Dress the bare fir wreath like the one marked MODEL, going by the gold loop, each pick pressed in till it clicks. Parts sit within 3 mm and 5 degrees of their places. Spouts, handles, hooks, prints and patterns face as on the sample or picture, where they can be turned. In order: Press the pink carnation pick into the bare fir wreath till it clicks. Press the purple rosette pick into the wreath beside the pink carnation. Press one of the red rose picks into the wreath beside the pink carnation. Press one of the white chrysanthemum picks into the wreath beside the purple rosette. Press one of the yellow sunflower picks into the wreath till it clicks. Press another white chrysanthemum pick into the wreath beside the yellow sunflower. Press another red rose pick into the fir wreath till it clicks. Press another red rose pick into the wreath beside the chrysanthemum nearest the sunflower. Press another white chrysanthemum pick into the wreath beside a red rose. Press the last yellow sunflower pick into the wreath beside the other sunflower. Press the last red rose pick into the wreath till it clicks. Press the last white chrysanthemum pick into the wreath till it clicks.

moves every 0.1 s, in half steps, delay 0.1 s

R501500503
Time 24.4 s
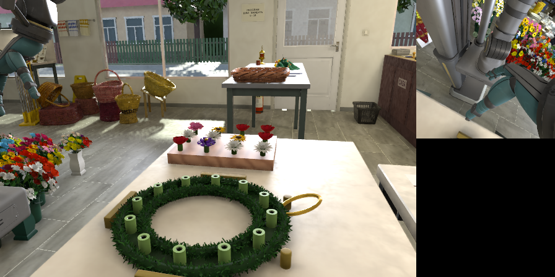C518 R414526386518590460409531528081t513490603i518589604m503590605e353477395

B504499500
B513497500
B526495500
B539493500
B550491500
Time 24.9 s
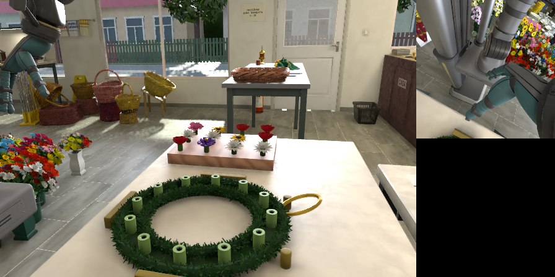C518 R417526393518590460409531528081t513490603i518589604m503590605e355477400

B558489500
B562488500
B563488500
B562488500
B558489500
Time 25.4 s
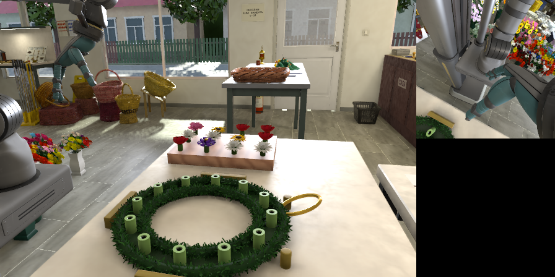C518 R428526423518590460409531528081t513490603i518589604m503590605e366477428

B550490500
B540492500
B528495500
B515497500
hold
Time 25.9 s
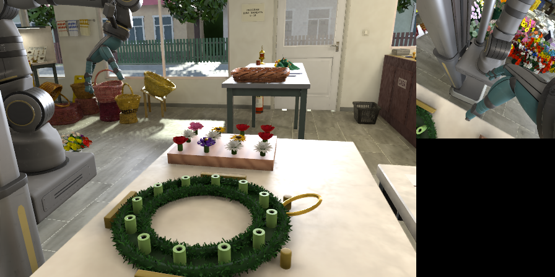C518 R436526444518590459409531528081t513490603i518589604m503590605e374477451

hold
hold
hold
hold
hold
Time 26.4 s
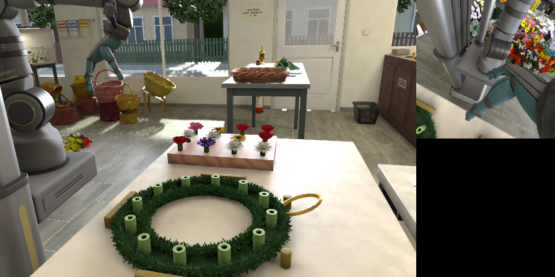C518 R436526444518590460409531528081t513490603i518589604m503590605e375477452

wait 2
R503504503501504498500
R508510506500512496500
R514518508499522491500
R521524511500532489500e514498493
R526532515502544486500e518498488
R531540520501556483500e523500488
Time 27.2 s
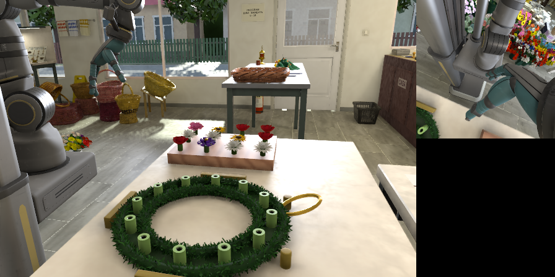C518 R438528445518589458414535537081t513490603i518589604m503590605e376477452

R535548526501568483500e524500490
R539552532501580483500e528500495
R543556538503592484500e530500495
R547560544503604484500e533500499
R551562550504614486500e533500503
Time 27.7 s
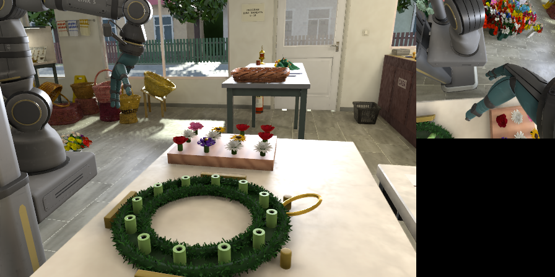C518 R445538450505588452447543573081t513490603i518589604m503590605e382477450

R555560554504624491500e534502508
R561560556505634493500e534502512
R568556555507642494500
R576550552509648493500
R583542546514654493500
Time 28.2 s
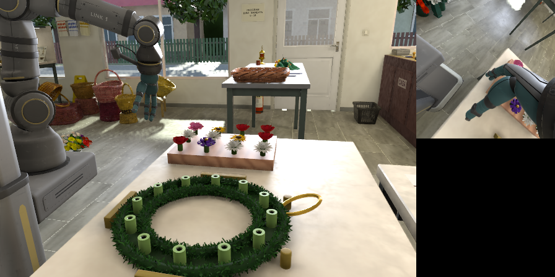C518 R455551460472589465526542587081t513490603i518589604m503590605e389477452

R590532538518656493500e517504531
R596522530524656490500e512504538
R600510525525650487500e506504546
R599500523528644481500e500506550
R590494529527630477500e493508558
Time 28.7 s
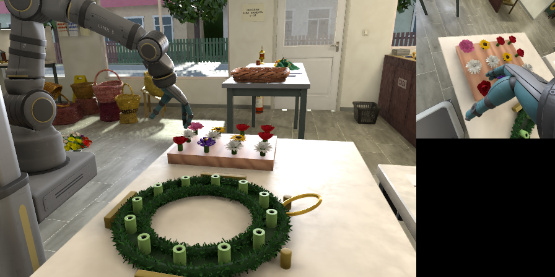C518 R473557470464592516592533520081t513490603i518589604m503590605e393478460

R574490545524610473500
R556486567520588469500
R535484587514566467500e460520583
R516482600511546468500e449522578
R502478603510532467500e444524570
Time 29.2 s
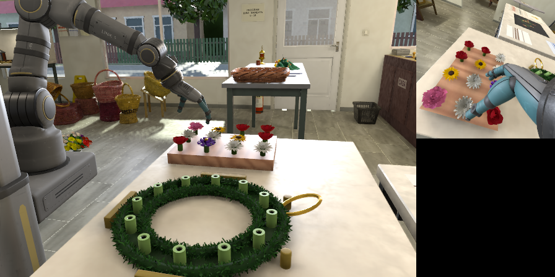C518 R489556481506589545586518452081t513490603i518589604m503590605e390481474

R493476599509520469500e440526559
R488474590511514470500e442526549
R484474578511510474500e448524536
R483476565511506479500
R486480548509504484500
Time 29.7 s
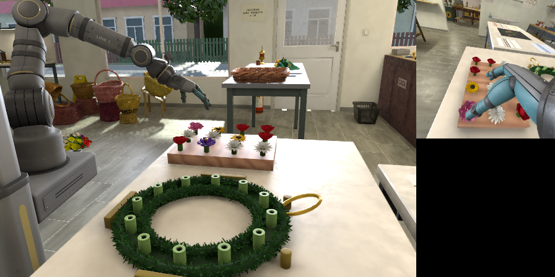C518 R489550500532582548579504439081t513490603i518589604m503590605e378486486

R490486533507502488500
hold
hold
R501498503
hold
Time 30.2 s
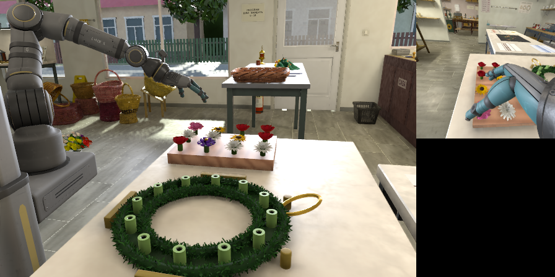C518 R487547507540576551578500438081t513490603i518589604m503590605e373488489

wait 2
R503528499t500504501i500497501m500496500
R504556495t500505501m500498500
R505584493t500519504i500488503m500493501
R504596495t500503501i500498501m500499500
R502590496t500498500m500498500
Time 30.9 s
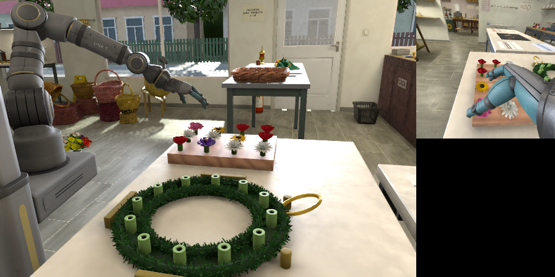C518 R488554507540576551578500438077t513496605i518585606m503587605e376488489

R501578498
R500556500
R500538500
R500520500
hold
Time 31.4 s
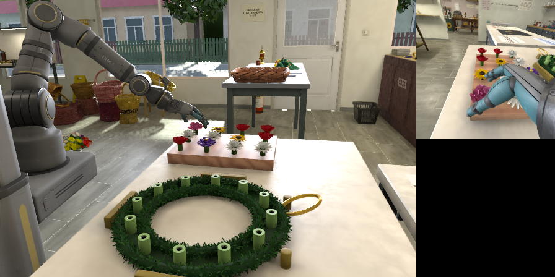C518 R488570506540576551578500438078t513494605i518585606m503585605e386488489

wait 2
Rt500502500i500499500m500498500
Rt500508500i500494500m500492500
Rt500511500i500490500m500488500
Rt500510500i500490500m500488500
Rt500509500i500491500m500488500
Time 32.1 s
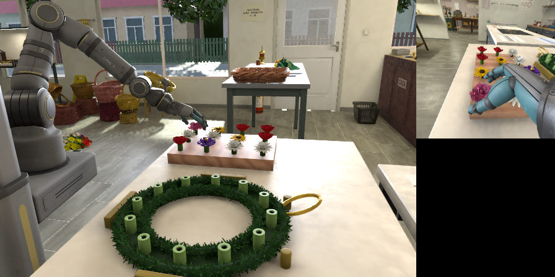C518 R488571506540576551578500438065t513501605i518579606m504578605e387488489

Rt500510500i500491500m500488500
Rt500498500i500491500m500501500
Ri500490499m500502499
Rt500503500i500502500m500498499
Rt501512499i500501499m500495499
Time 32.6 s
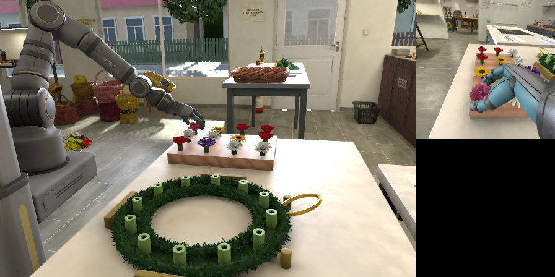C518 R488571506540576551578500438053t513504605i518567606m503571606e387488489

R500498500t501517499i499499499m500494499
R500482500t501513499i500495499
R500460500497500501500t500512499i500492499m500492499
R501428498497506501500m500491499
R499402491497514501500t500512499i500492500
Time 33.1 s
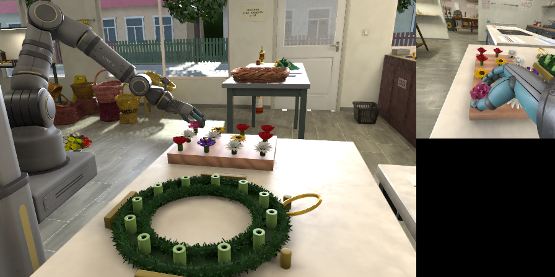C518 R488568506540576551578500438048t513509605i518568605m503570605e385487489

R493390466500524500500
R484392436501530498500
R475416405501536498500
R472442382501540498500
R471468368500542500500
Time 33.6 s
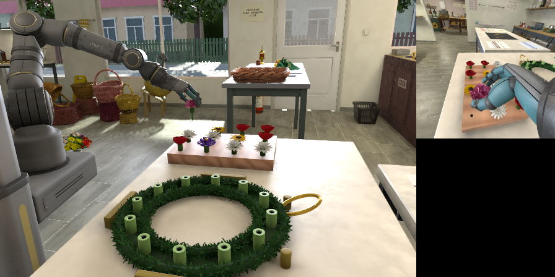C518 R486548497547577543568500426044t513509605i518566605m503567605e369493495

R472486362498544499500
R472496357498546499500
R472500357498548499500
R472502357500550500500
R471502359499550502500e533520529
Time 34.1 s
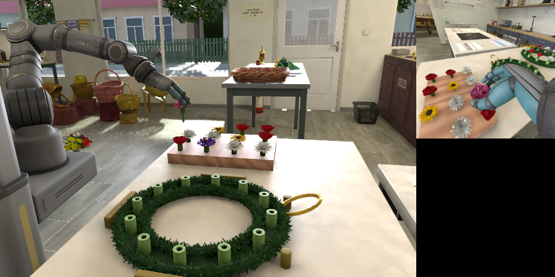C518 R480544468559576527542500409043t513510605i518565605m503566605e365499500

R471500359499552502500e545516526
R472500362497550501500e557514524
R472500362498550499500
R472500362498550499500
R472500362500550500500t499513498i500493499m501492499
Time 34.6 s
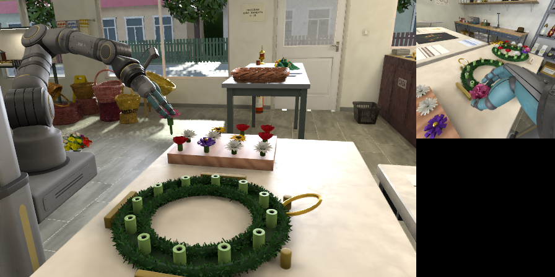C518 R474544439564577505508500400043t513510605i518565605m503566605e374502505

R472498362500548500500
R474498363500548500500
R474498363498546499500
R474500363498544499500
R474500363498542499500
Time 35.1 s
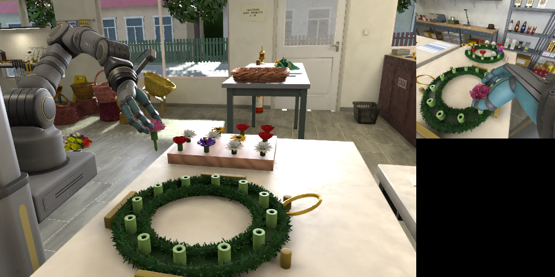C518 R468544409562576483474500404042t513511604i518564605m504565605e394501503

R473502365498538499500
R474504372498534499500
R479510391500528500500
R484516415500522500500
R490514448500514500500
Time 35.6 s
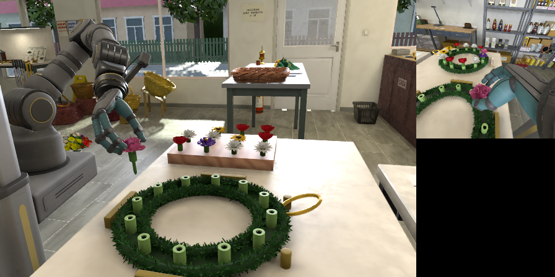C518 R463545381556576467449500414041t513511604i518564605m504565605e415500491

hold
Rt501513498
hold
hold
hold
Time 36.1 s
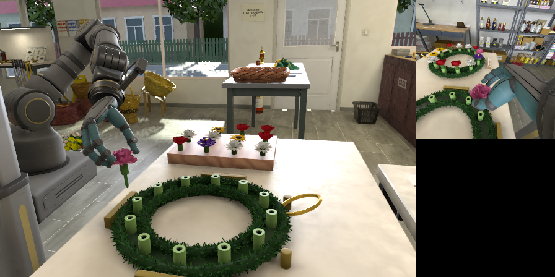C518 R461547374553576464444500417041t513511604i518564605m504565605e420500486

hold
R500498504
hold
hold
R499498502
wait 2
R499522502
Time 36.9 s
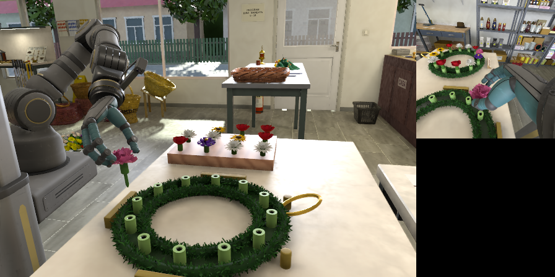C518 R461547374554576464444500417041t513511604i518564605m504565605e420500486

R501546503
R501570503
R499578502
R499570502
R499556502
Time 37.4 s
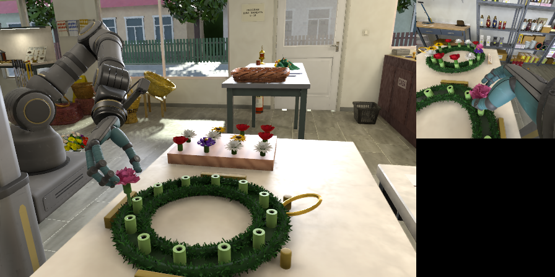C518 R461558374553576464444500417041t513511604i518564605m504565605e422502485

R501534503
hold
hold
hold
hold
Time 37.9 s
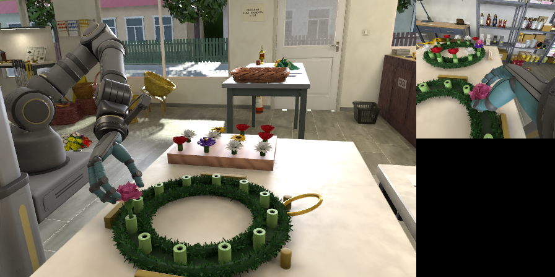C518 R461564374553576464444500417045t513509604i518565605m504566606e424503484

R499514502t502519498i499491499m500491497
R499528502t503530494i499484497m500487496
R499538502t503537490i499480495m500484495
R499536502t503538490i499479495
R501528503
R499520502t502538490
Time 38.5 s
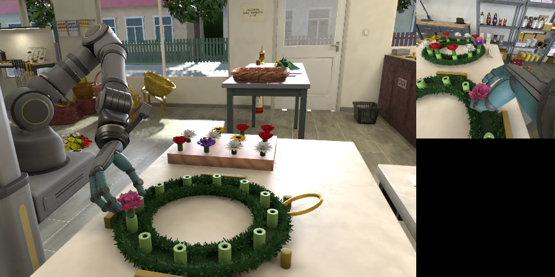C518 R461569374554576464444500417047t514507604i518566605m504567605e426504483

hold
R501514503
R502500501
R502488501504502502500
R502486501
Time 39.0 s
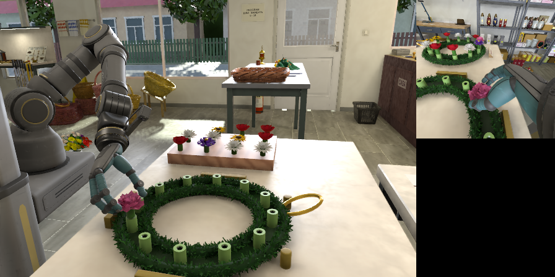C518 R461569374554576463444499417048t517506605i518566605m504567605e426504483

hold
hold
hold
hold
hold
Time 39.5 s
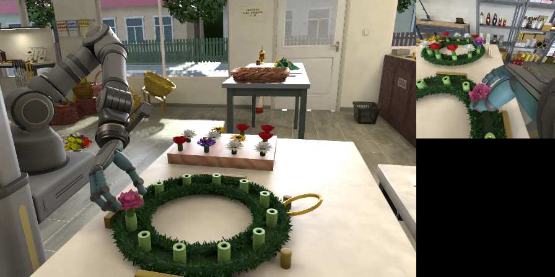C518 R461568374553577464444500417048t514506605i517566605m504567605e426504483

R499500502t501521498i500489498m500492499
R499502502t501500500i500499500m500499500
Rt500499500i500501500m500501500
R499494502t500499500i500502500m500501500
R499478502t500499500i500502500m500502500
R500458504t500499500i500503500m500503500
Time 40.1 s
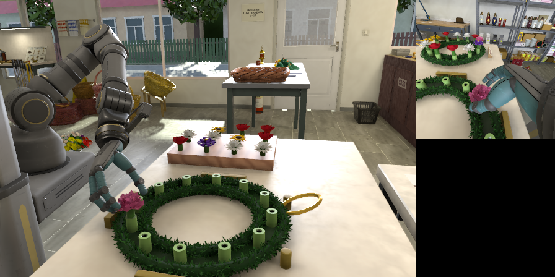C518 R461568374553576464444500417054t514502604i517568605m503569605e426504483

R504436515500494500500t500495500i500508500m500508500
R513420531500488500500t500494500i500511500m500511500
R525426563500482500500t499496500
R536444594500478500500t499500500
R545466615499474502500m500501500
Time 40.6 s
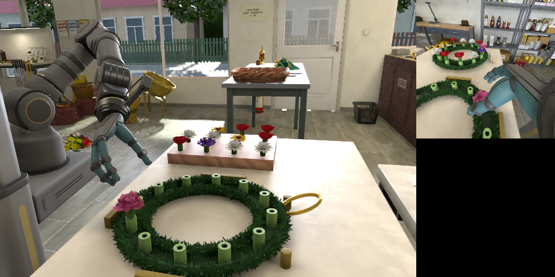C518 R464554381556577468449500414070t513497604i518579606m503579605e419501488

R549482625500472500500
R550492628500472500500t500501500
R550496628500470500500
R550498628500468500500
R550500628502468501500
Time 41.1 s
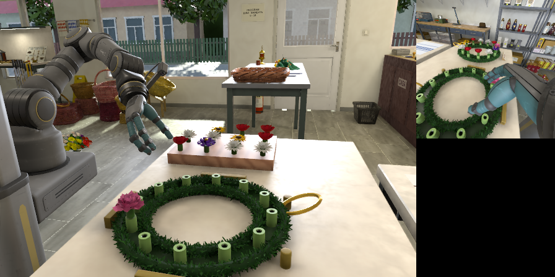C518 R474551406561576479468500405069t513499605i518580606m503580605e405504502

R550500628502468501500
R551500626501468503500
R551500626499468502500
R551502626500468500500
R553506627500468500500
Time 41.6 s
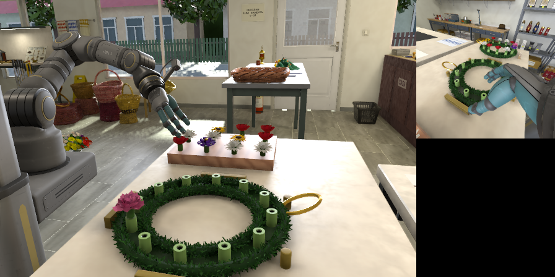C518 R485551433563577493490499401069t513499605i518580606m503580605e393508508

R551514626502470501500
R549530621502472501500
R544550610500474500500
R533570581500476500500
R520580550500482500500
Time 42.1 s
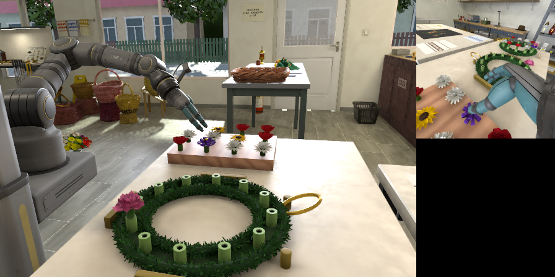C518 R495557458563577506510499401069t513499605i518580606m503580605e389511511

R508576521502488501500
R503562508
R501540503
hold
hold
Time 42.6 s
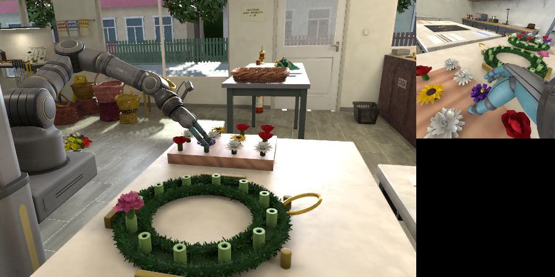C518 R497570463562577511517500401069t513499605i518580606m503580605e391513511

hold
hold
R500500500
hold
hold
R501500498
hold
hold
R500500500
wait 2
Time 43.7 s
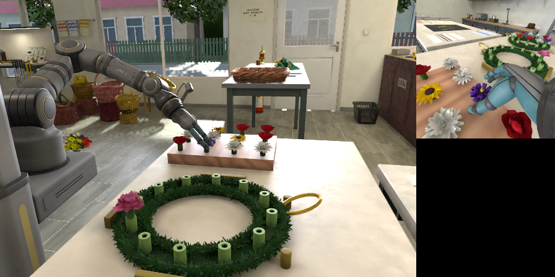C518 R497571462562577511517500401069t513499605i518580606m503580605e391513511

Rt500505500i500495500m500495500
Rt500511500i500490500m500489500
Rt500511500i500489500m500488500
Rt500511500i500489500m500488500
Rt500511500i500489500m500488500
Rt500503500m500498500
Rt500504500i500500499m500500499
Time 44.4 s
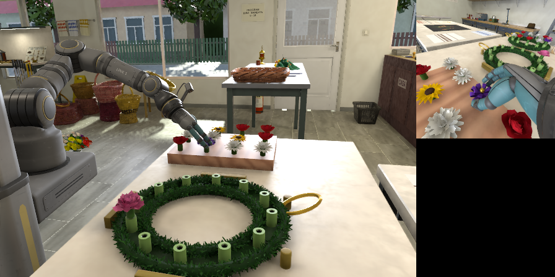C518 R497571462562577511517500401044t513510605i518566606m503566606e391513511

Rt500509499i500498499m500499499
Rt501513498i500496499m500497499
hold
R500490500t501512498i500491499m500493499
R500474500i500490499m500492499
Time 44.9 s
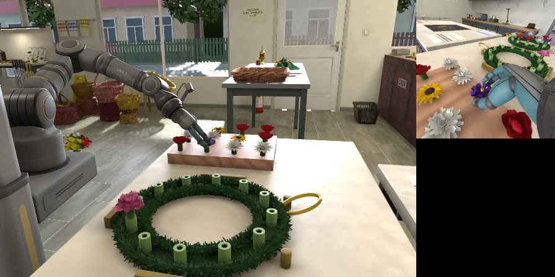C518 R497571462562577511517500401041t513513604i518566605m503567605e391513511

R500448500500504500500t500511499
R498420499498510499500t500510499i500493499m500495499
R493400486498518499500t500508499i500496499
R480394465500528500500
R467406436500536500500t500509499
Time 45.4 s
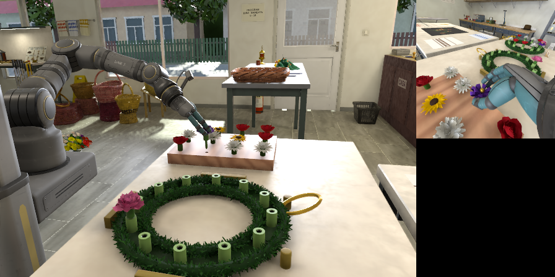C518 R496559462563577508513500401038t513513604i518563605m503564605e389513511

R455428411500542500500t500510499i499495500
R446452397500546500500t500511499i499494500
R443474389500546500500t500512498m501496499
R441488388500548500500t500513498i500491499m501494499
R442496386498548499500
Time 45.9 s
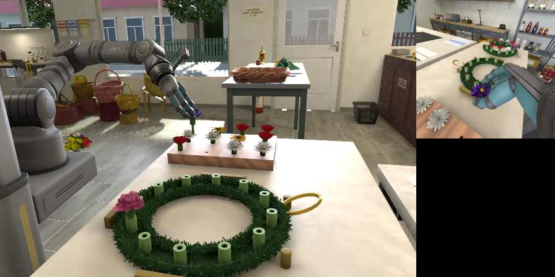C518 R487545444563577490484501401037t513514604i517563606m503564605e391514512

R442498386498548499500
R442500386497548501500t501509499i500495499m500495499
R440500385499548502500
R441500384500548500500
R443502384500544500500
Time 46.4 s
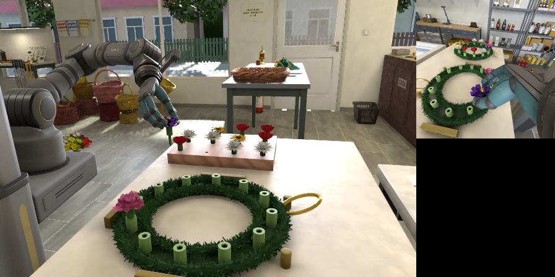C518 R475545419556577469452500412036t513514604i518562605m504563606e401516510

R443504389500540500500
R449510400500534500500
R457514418498528499500
R470516442498518499500
hold
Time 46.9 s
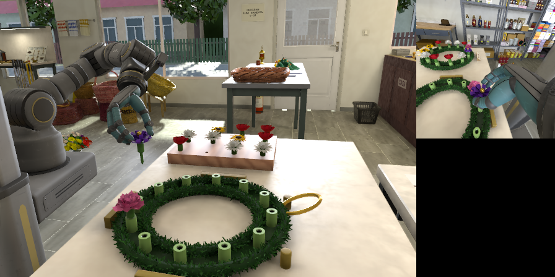C518 R463546396545577456430501429036t513514604i518563605m504563606e415516503

R494504489500504500500
hold
hold
hold
hold
hold
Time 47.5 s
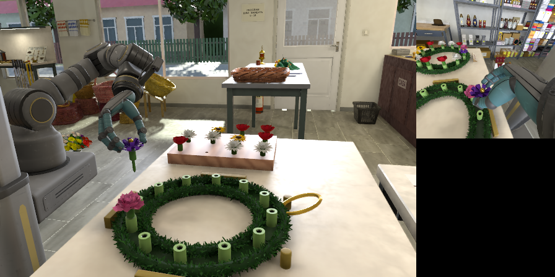C518 R461548392543577453427500432037t513514604i518563605m504563606e418516501

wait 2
R501520503
R502544505
R502566505
R501572503
R499566502
R499554502
